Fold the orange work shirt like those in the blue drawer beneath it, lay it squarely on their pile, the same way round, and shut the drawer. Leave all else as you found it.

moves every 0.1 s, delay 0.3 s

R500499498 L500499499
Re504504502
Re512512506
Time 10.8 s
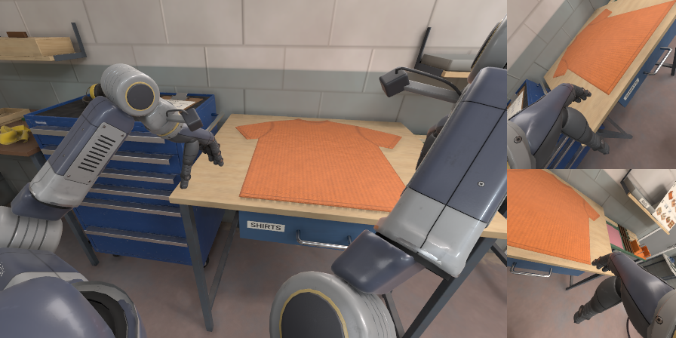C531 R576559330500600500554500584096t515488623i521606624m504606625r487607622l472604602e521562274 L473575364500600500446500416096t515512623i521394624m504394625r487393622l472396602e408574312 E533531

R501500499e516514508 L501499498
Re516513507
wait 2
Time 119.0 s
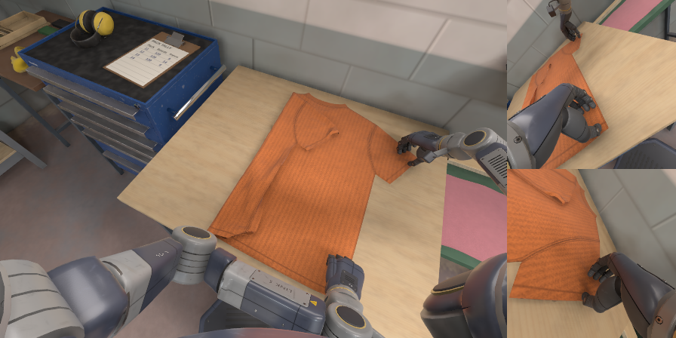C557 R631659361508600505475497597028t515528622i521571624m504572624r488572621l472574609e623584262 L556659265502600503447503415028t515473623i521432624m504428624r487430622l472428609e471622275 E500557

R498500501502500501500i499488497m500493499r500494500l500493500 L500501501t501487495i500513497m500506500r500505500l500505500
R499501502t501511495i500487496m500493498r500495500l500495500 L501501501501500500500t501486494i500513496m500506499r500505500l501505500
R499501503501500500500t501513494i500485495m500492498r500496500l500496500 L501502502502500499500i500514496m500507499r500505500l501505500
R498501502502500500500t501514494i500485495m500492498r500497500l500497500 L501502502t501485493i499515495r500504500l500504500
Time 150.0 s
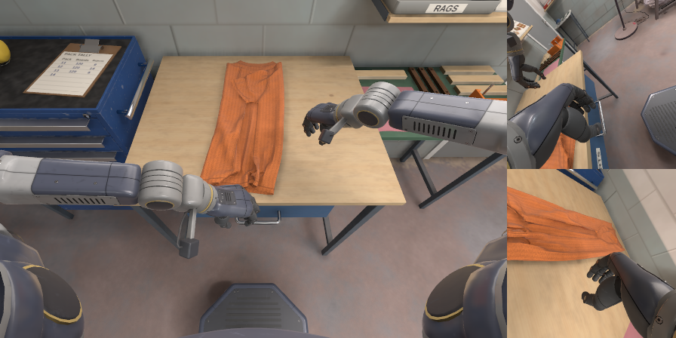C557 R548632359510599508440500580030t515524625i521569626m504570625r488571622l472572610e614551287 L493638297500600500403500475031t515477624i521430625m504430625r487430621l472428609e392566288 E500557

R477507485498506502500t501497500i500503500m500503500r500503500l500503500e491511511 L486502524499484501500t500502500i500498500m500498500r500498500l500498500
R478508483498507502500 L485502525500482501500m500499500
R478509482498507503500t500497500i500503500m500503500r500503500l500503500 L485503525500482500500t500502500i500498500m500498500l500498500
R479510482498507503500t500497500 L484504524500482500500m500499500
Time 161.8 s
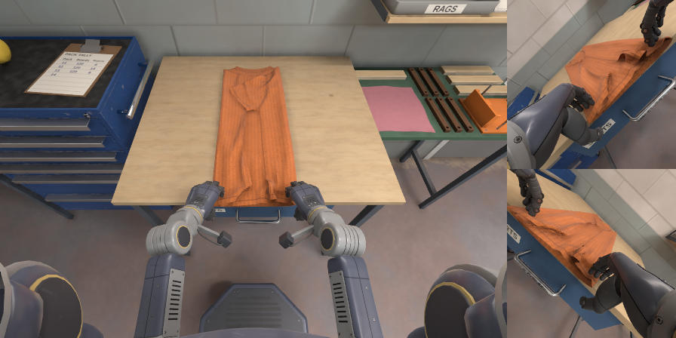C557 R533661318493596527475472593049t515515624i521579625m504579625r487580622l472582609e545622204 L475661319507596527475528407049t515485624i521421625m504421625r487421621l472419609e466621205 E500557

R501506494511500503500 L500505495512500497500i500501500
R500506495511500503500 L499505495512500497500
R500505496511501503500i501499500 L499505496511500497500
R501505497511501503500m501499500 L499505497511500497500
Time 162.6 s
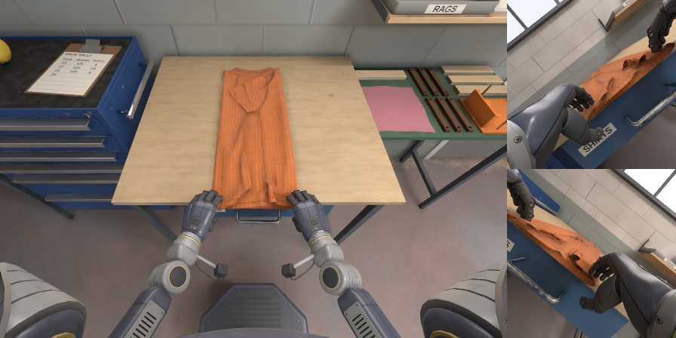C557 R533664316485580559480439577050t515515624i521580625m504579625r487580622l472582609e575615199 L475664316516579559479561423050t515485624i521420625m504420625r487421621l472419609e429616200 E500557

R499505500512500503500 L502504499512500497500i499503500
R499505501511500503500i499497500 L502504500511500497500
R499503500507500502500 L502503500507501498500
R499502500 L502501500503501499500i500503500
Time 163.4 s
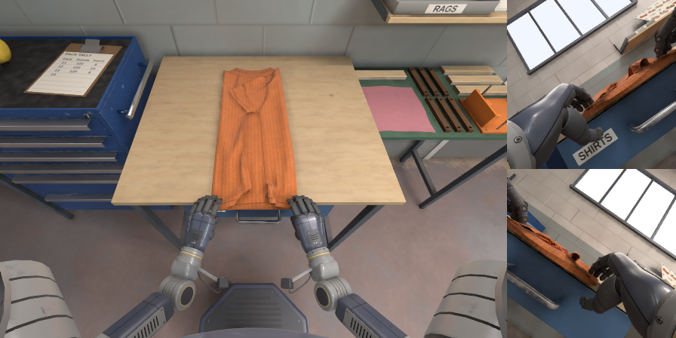C557 R533666316480557579486418556050t515515624i521580626m504580626r487580622l472582609e587618209 L475666316522557579485582445049t515485624i520421626m504420625r487421621l472419609e419618211 E500557

hold
hold
Ri501497500
hold
hold
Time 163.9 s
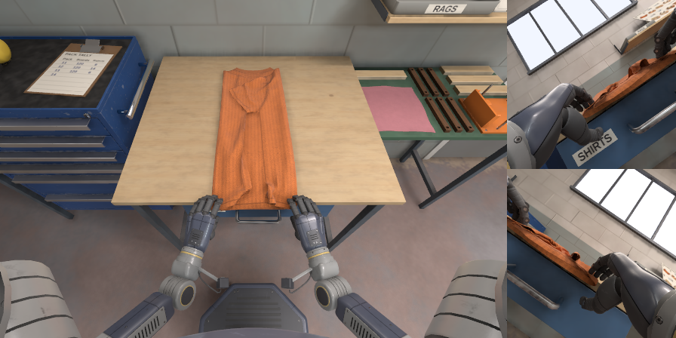C557 R532666316479557579485418555049t515515624i521579625m503579625r487580622l472582609e587618210 L476666317522557579485582445049t515485624i521421626m504420625r487421621l472419609e419618211 E500557

Rm501499500
L500501500
R500502500504500501500i500498500 L500502500504500499500
R499504501510500503500m500499501 L500504501510500498500i500502499
R499505502513500504500 L500505502513500497500
R499505502514500504500t500502500i500497500m500497500r500498500l500499500 L501505503514500496500t500498500i500504499m500502500r500502500l500501500
R499503502510500502500t501506499m500498499r500494500l500494500 L501502502510500497500t500494500r500505500l500505500
R499500501503500501500t500501500i500499500r500498500l500498500 L500499501t500499500i500501500m500501500r500501500l500501500
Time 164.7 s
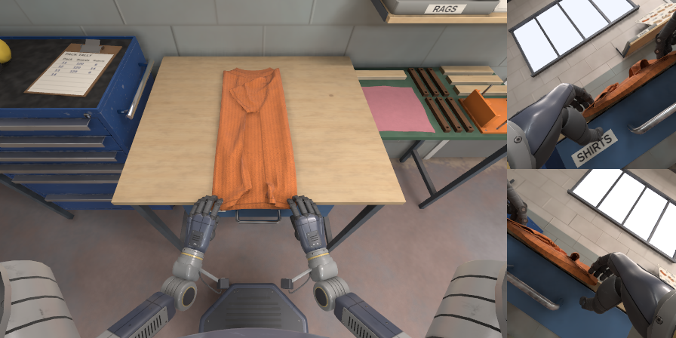C557 R532666317478551583487414549050t515515624i521579625m504579625r487580622l472582609e586619212 L476667317523551583487586451049t515485624i521421626m504420625r487421621l472419609e420620213 E500557

R499497501499500500500t500504500i500495500m500495500r500496500l500496500 L500497501500500500500t500496500i500504500m500505500r500504500l500504500
R499496501t500504500r500496500l500496500 L501496500t500497500i500504500r500504500l500504500
R499496501499500500500t500504500i500495500m500495500r500495500 L500496500499500500500i500504500m500505500r500505500
R499496500t500504500i500495500m500495500r500495500l500496500 L500496500499500501500t500497500i500505500m500505500r500505500l501505500
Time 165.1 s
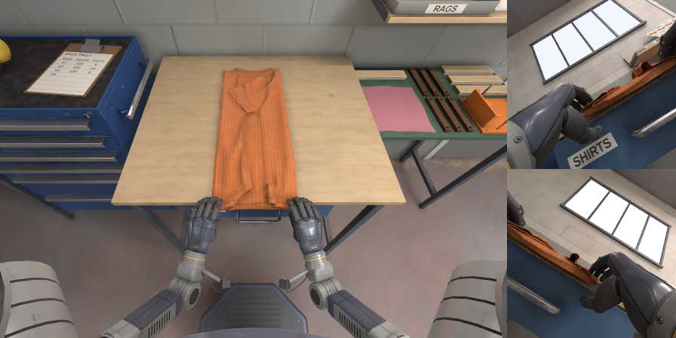C557 R532667317477538590490407536045t515518624i521578625m504578625r487576622l472578609e583623217 L476667318524538589490593463045t515482624i521422625m504422625r487424621l472422609e423623218 E500557

R500496500499500500500t500503500i500495500m500495500r500495500l500495500 L500496500499500501500t500497500m500505500r500505500l501505500
R500496500499500499500t500504500i500495500m500495500r500495500l500495500 L500496500499500500500t500495500i500505500m500505500r500505500l500505500
R500496500499500499500t500504500i500495500m500495500r500495500l500495500 L500496500499500500500t500497500m500505500r500505500l500505500
R499496500499500500500t500505500i500495500m500495500r500495500l500495500 L501496500499500500500t500495500i500505500m500505500r500505500l500505500
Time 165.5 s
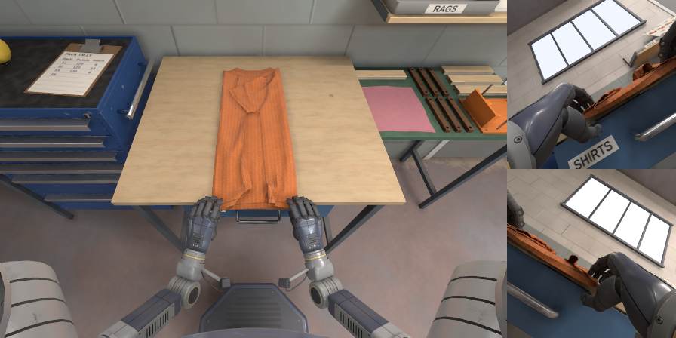C557 R532665318477539589490408538036t515522624i521573625m504573625r487571622l472573609e584622216 L476666318524539589489592462037t515479624i521426625m504428625r487429621l472426609e422623217 E500557

R500496500499500500500i500495500m500495500r500495500l500495500 L501496500499500500500t500494500i500509500m500505500r500505500l500506500
R500496499499500500500t500505500i500495500m500494500r500495500l501494500 L500496500499500500500t500495500i500505500m500505500r500505500l500506500
R500496499499500500500i500495500m500494500r500495500l501495500 L500496500499500500500t500492500i500504500m500505500r500505500l500505500
R499497500499500500500t500504500i500495500m500494500r500495500l500495500 L500496499499500501500t500497500i500504500m500505500r500505500l500505500
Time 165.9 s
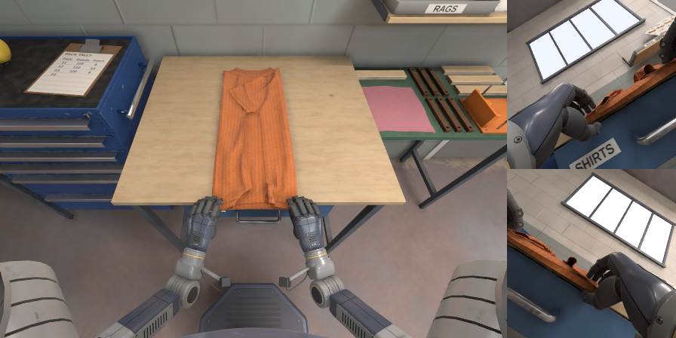C557 R532664318477541588489409540025t515527624i521567625m504567626r487564622l472567610e584621214 L476664318524541588489591460026t515474624i521432625m504434625r487435622l472433609e421622216 E500557

R499497499499500500500t500504500i500494500m500494500r500494500l500494500 L501497498499500501500t500497500m500505500r500505500l500506500
R499498498499500499500t500505500i500494500m500494500r500494500l500494500 L501498498499500500500t500496500i500505500m500506500r500505500l500506500
Rt500505500i500494500m500493499r500494500l500494500 L500499499i500505500m500506500r501505500l500506500
Rt500505500i500493500m500493499r500494500l500494500 Lt500495500i500505500m500506500r501505500l500506500
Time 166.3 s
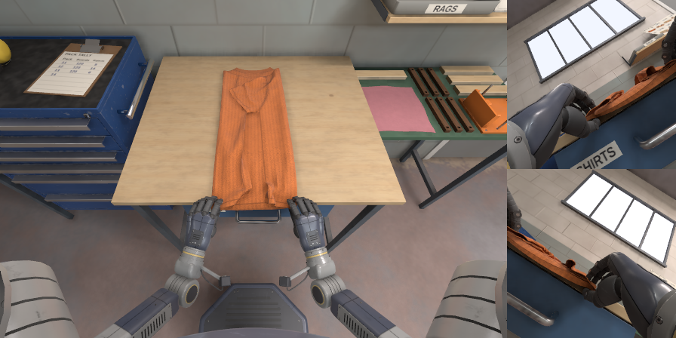C557 R532662318477543587489410541015t515531624i521562626m504560626r487558622l473560610e585621213 L476662318524543587489590459013t515467624i521438625m504440626r487442622l472440610e421621215 E500557

Rt500506500i499492499m500493499r500494500l500494499 Lt500495500i500506500m500507499r500505500l500506500
Rt500506500i499491498 Lt500495500i500506500m500508499r500505500
Rt500508499i499494498m500497498 Lt500494500i499508499m500503499
R501502500499500500500t501514495i499489496m500492496 Lt500492499i499509498
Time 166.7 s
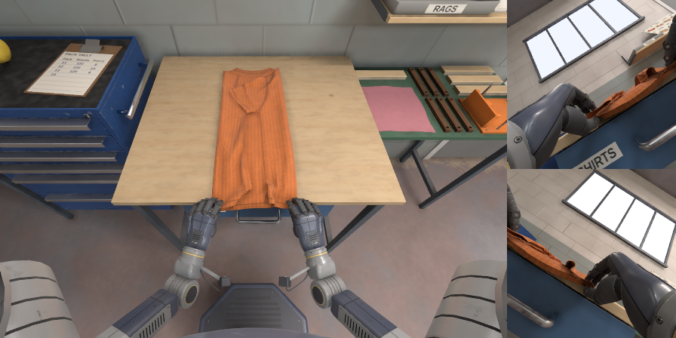C557 R531662318477543587489410542006t515535625i522556627m504555627r487551622l472553610e585620213 L477662318524543587489590458004t515464624i521443626m504445627r488448622l472447610e420621214 E500557

Rt502528488i498482493m501488494 Lt500492498i499507498m501506497
Rr501497498 Lt502478491i499515494m501511495
Rt503528488i500483493 Lt504466483i498522490m501514493
Rt505529488i503482493m501489495 Lt505461478i497525488m501515492
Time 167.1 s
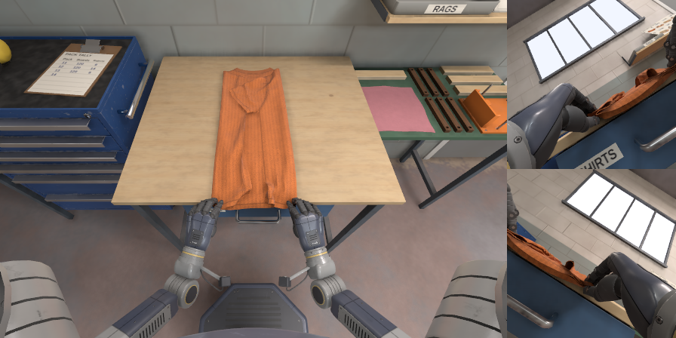C557 R531661318477543587489410542003t515536626i521553626m503554627r487547622l472549609e585620213 L477661318524543587489590458002t515463626i521445627m503446627r487451622l472452610e420621214 E500557

Rt505530487 Lt505461479
Rt505531486i503481492
Rt505532485m501488494
Rt505533485i502480492
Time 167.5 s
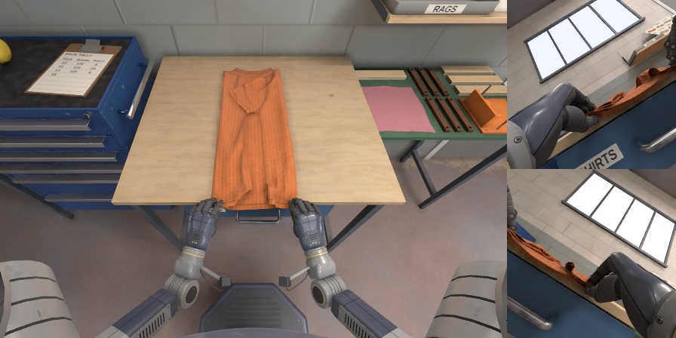C557 R531661318477543587489410542001t513537625i516552626m504553627r488544620l472549609e585620213 L477661318524543587489590459000t515461625i521445627m503448627r488452622l472452610e420621214 E500557

Rt504533485i500478491
Rt504534483r500499499
Rt504535483i499477490m501487493
Rt504536482
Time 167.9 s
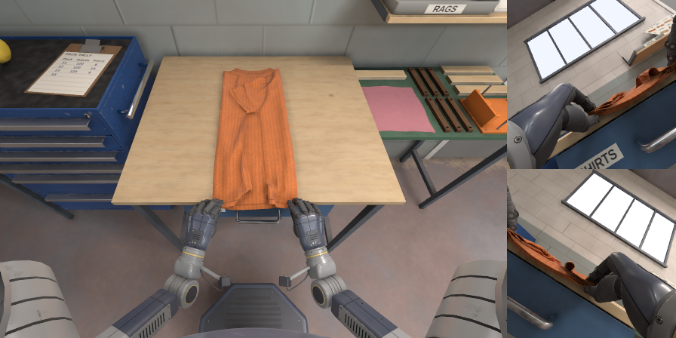C557 R531661318477543587489410542000t515538625i520554627m503553627r488544620l472549609e585620213 L477661318524543587489590459000t517461625i522445627m509448627r488453622l472452610e420621214 E500557

Rt504537481i498476489m503486493
Rt505539480
Ri497475488
Rt504539479i497475488m497485492
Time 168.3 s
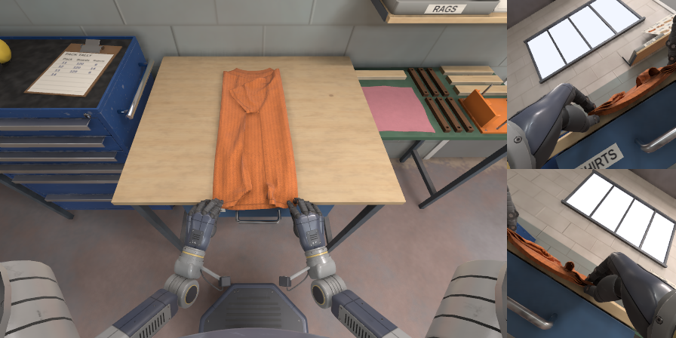C557 R531661318477543587489410542000t515538625i521553626m501552627r488543619l472549609e585620213 L477661318524543587489590459000t517461625i522445627m509448627r488453622l472452610e420621214 E500557

hold
hold
hold
hold
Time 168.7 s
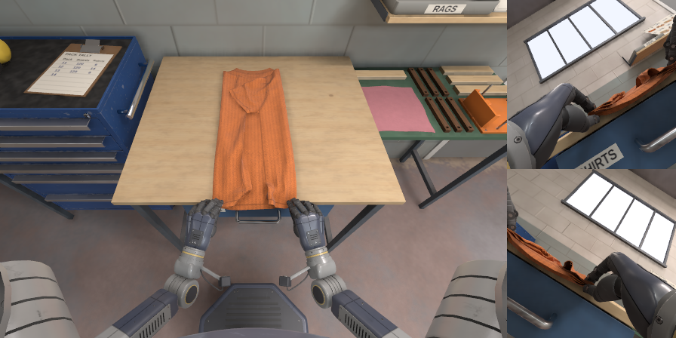C557 R532661318477543587489410542000t517538625i522553627m508553627r488543619l472549609e585620213 L476661318524543587489590459000t517461625i522445627m509448627r488453622l472452610e420621214 E500557

R500502499 L500502499
R501498497497500499500 L500497497497500501500
R501493494495500499500 L500492494495500502500e492491491
R501487491495500499500 L500486492495500502500
R500483491495500498500 L500483491495500501500
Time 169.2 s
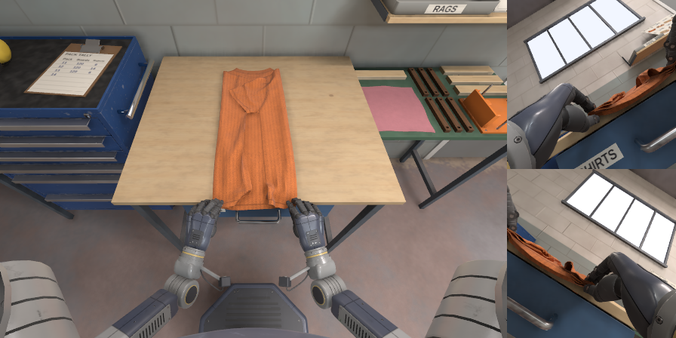C557 R531661318477544587489410542000t516539625i522553627m505553627r488543619l472549609e585620212 L477661318524543587489590458000t517461625i522445627m509448627r488453622l472452610e420621214 E500557

R500482491493500498500e507486484 L500481491494500502500
R500480491492500498500 L500480491492500502500
R500479491492500498500 L500479491491500502500
R500478492491500498500 L500478492491500502500
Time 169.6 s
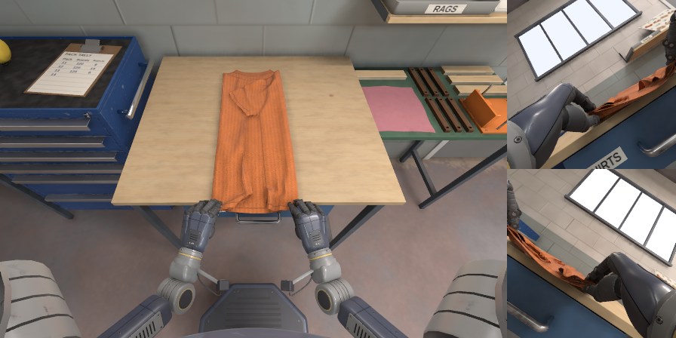C557 R532655314479552583487414550000t516539625i522553627m505552627r488543619l472549609e588616206 L476655315522551583487586450000t517461625i522445627m509448627r488453622l472452610e417616209 E500557

R500477494491500498500 L500477494491500502500
R500477497492500498500 L500476497492500502500
R500477499492500498500 L500477499492500502500
R499477500492500498500 L500477500492500503500
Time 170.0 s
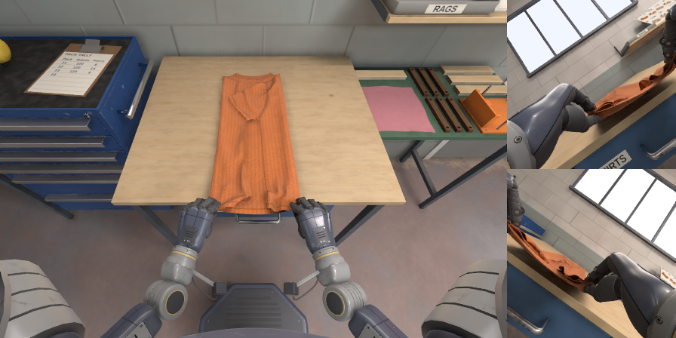C557 R532646310480563575484423561000t516539625i522553627m505552627r488543619l472549609e588609197 L476646311520563575484578439000t516461625i522446627m509448627r488453622l472452610e418610199 E500557

R500478501492499498500 L501477501492500502500
R500478501492499498500 L501478501492501502500
R499479502493500498500 L500480502493501502500
R499481502494500498500 L500481502494500501500e560497500
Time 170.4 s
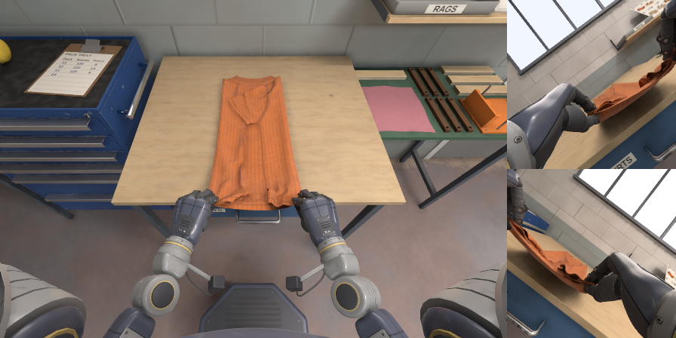C557 R532637310483573566482431570000t516539625i522553627m505552627r488543619l472549609e576605188 L477636310517573566481569430000t516461625i522446627m509448627r488453622l472452610e431606188 E500557

R500484503494499499500 L500483502494500501500e551498506
R500486502495500499500e466503507 L500486502495500501500e536500509
R500492501497500500500e479501505 L499492502497500500500e518502507
R500498500
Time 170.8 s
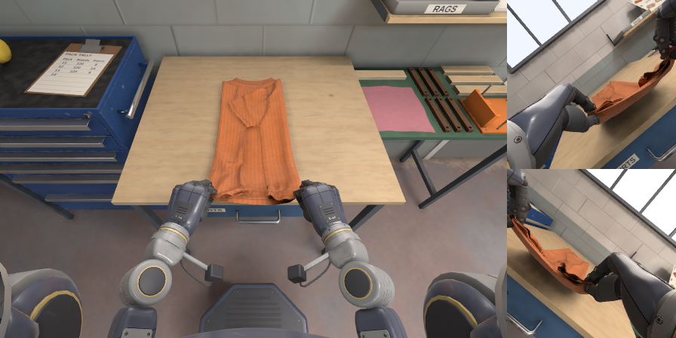C557 R531628310485580559479440577000t516539625i522553627m505551626r488543619l472549609e552604184 L477627311516579559479561423000t516461625i522446627m509448627r488453622l472452610e459604184 E500557

hold
hold
hold
hold
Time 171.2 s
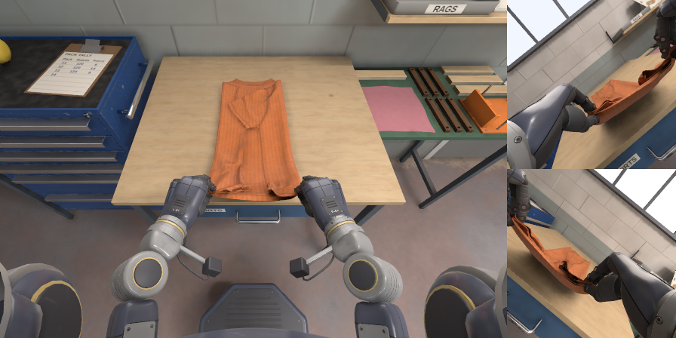C557 R532625311485582555479443579000t516539625i522553627m505551626r488543619l472549609e542605186 L476625311515582555479558421000t516461625i522446627m509448627r488453622l472452610e469605186 E500557

L500501500
R500500501
hold
L499500500
hold
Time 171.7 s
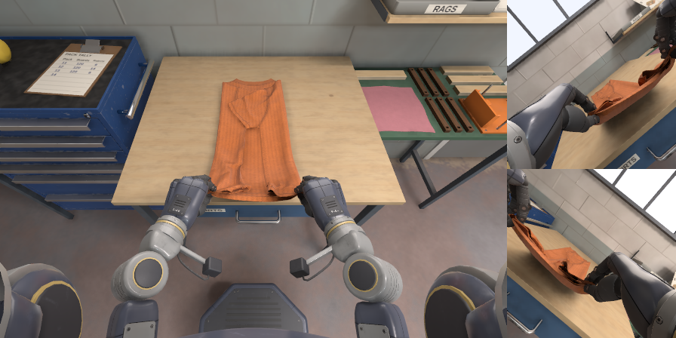C557 R531625311485582555479443579000t516539625i522553627m505551626r488543619l472549609e543606186 L477625311515582556479558421000t516461625i522446627m509448627r488453622l472452610e468605187 E500557

L500500500
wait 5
Le490503499
Le481505499
Le479505499
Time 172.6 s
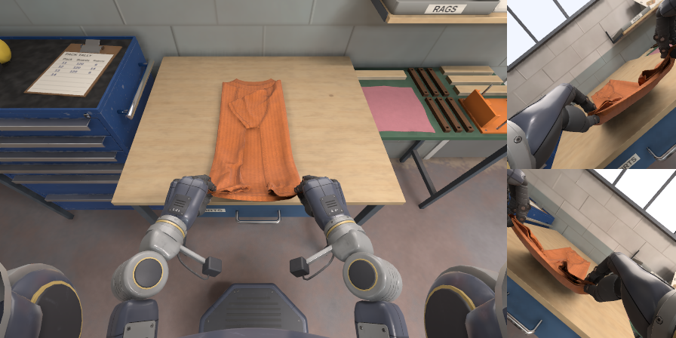C557 R532625311485582555479443579000t516539625i522553627m505551626r488543619l472549609e542606186 L476625311515582556479558421000t516461625i522446627m509448627r488453622l472452610e468605187 E500557

Le482503500
Re506500499
Re512502499
R500500500e512503500
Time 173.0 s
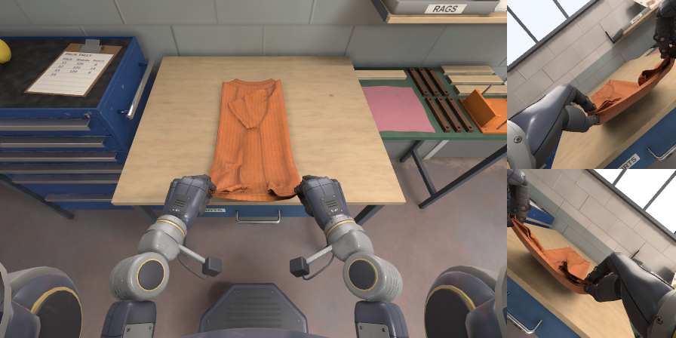C557 R532625311485582555479443579000t516539625i522553627m505551626r488543619l472549609e542606186 L476625311516582556479558421000t516461625i522446627m509448627r488453622l472452610e462607186 E500557

R500495506499500499500e499509508 L501495505499500501500e503509509
R500489512e486517519 L500489512498500501500
R499485516498500499500e483523527 L499485517497500500500
R499484519497500499500e487527535 L499484519497500500500
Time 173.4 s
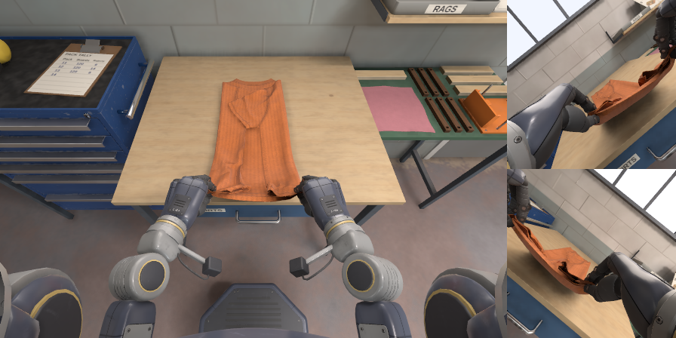C557 R531625311485582555479443579000t516539625i522553627m505551626r488543619l472549609e546607186 L476625311515582555479557421000t516461625i522446627m509448627r488453622l472452610e459607186 E500557

R500483521497500500500 L500483521497500501500
R500483522497500500500 L500482522497500501500
R500482523496500499500 L499482523497500501500
R499482525496500499500 L499483524496501501500
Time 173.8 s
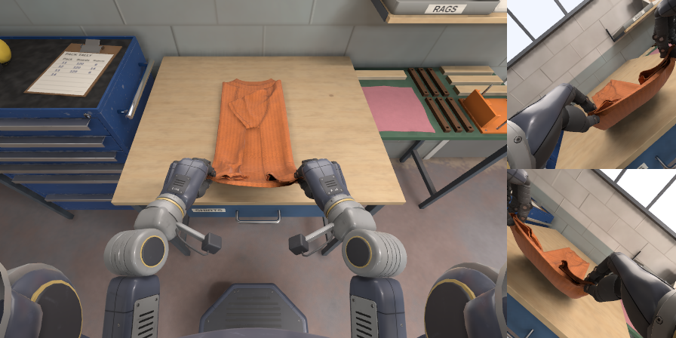C557 R531619319486584552478446581000t516539625i522553627m505551626r488543619l472549609e540616197 L476619319514584552478554419000t516461625i522446627m509448627r488453622l472452610e465617198 E500557

R499483526497500499500 L500483526496500501500
R500484526496500499500 L500483527496500501500
R499484526496500499500 L499484526496500501500
R499484526496499499500 L500485526496500501500
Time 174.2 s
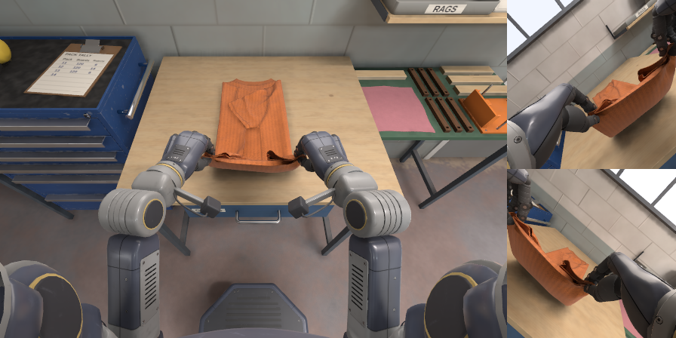C557 R531611329487587548478451584000t516539625i522553627m505551626r488543619l472549609e547630223 L476611329513587547477549416000t516461625i522446627m509448627r488453622l472452610e457630223 E500557

R499485526495499499500 L500486526496500502500
R499486525496500498500 L499486525495500502500i497524489
R500488524496500499500 L499487524496500501500
R500489523496500499500 L500489522497500501500
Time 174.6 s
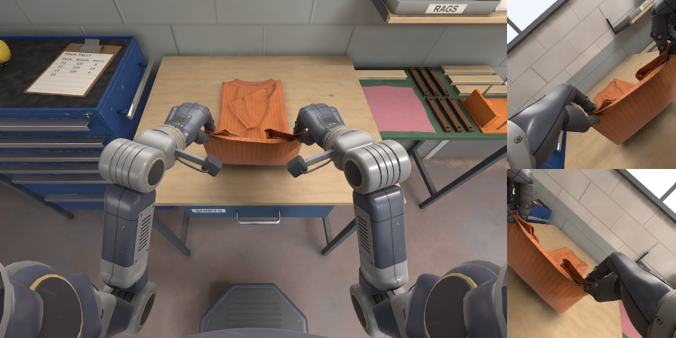C557 R531605341489590541477457587000t516539625i522553627m505551626r488543619l472549609e565632252 L476605341511590541477543413000t516461625i522446627m509448627r488453622l472452610e441632253 E500557

R499490520497500499500 L500491520497500501500
R499492517498500499500 L500492517497500500500
R500495510 L499495510498500500500
R500498502500500500500
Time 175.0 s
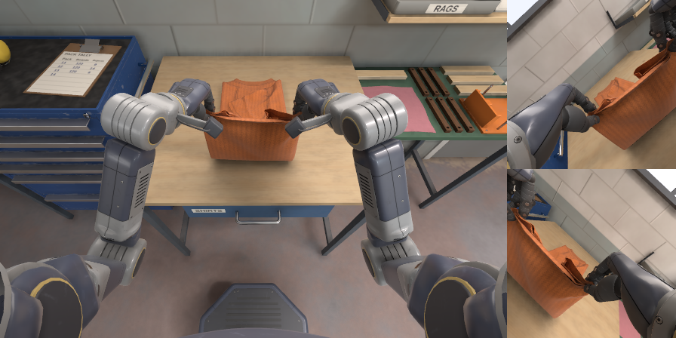C557 R531600351491593535476464590000t516539625i522553627m505551626r488543619l472549609e572624272 L476600352509593535476536410000t516461625i521446627m509448627r488453622l472452610e434624273 E500557

R500499498500500500500
hold
hold
hold
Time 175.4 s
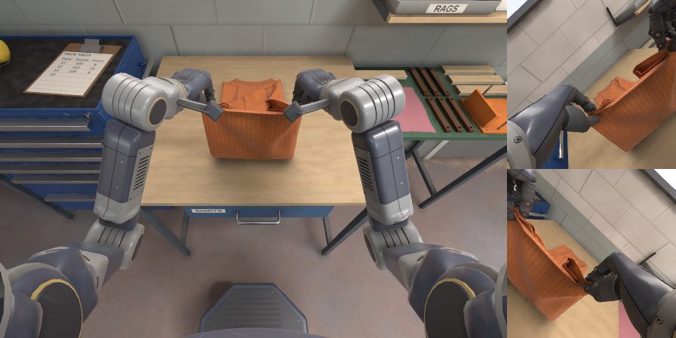C557 R531599355491594533476466591000t516539625i522553627m505551626r488543619l472549609e573621279 L476599356509594533476534409000t516461625i521446627m509448627r488453622l472452610e432620279 E500557

hold
L500499499
hold
hold
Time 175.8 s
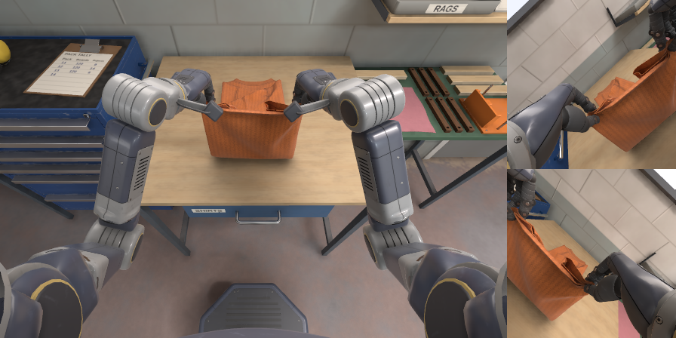C557 R531599355491594533476466591000t516539625i522553627m505551626r488543619l472549609e573621279 L476599356509594533476534409000t516461625i521446627m509448627r488453622l472452610e432621279 E500557

B501500500
B506500500
B515500500
B524500500
B533500499
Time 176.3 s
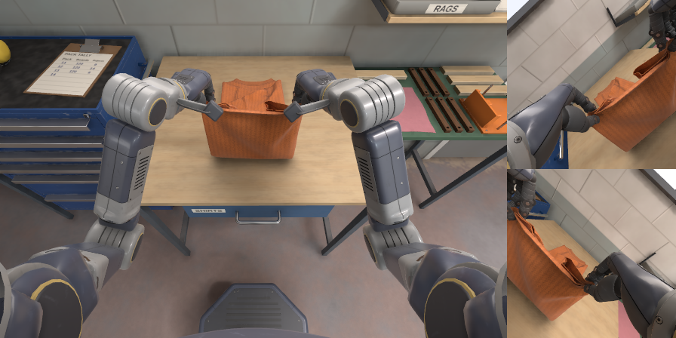C557 R531599355491594533476466591000t516539625i522553627m505551626r488543619l472549609e573621279 L476599356509594533476534409000t516461625i521446627m509448627r488453622l472452610e432620279 E500557

B540500499
B546500499
B550500499
B552500499
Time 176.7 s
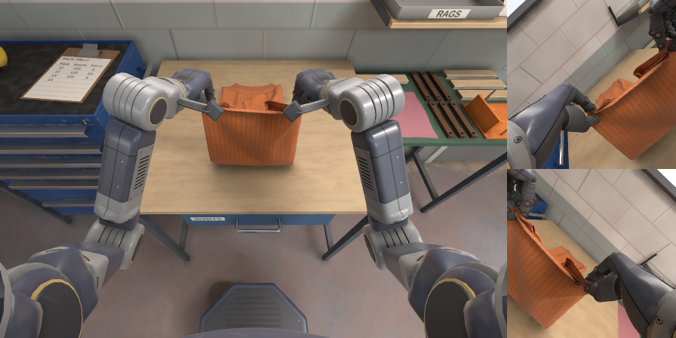C556 R531599356491594533476466591000t516539625i522553627m505551626r488543619l472549609e573621280 L476598356509594533476534409000t516461625i521446627m509448627r488453622l472452610e432621281 E500557

B553500500
B552500500
B550500499
B546501499
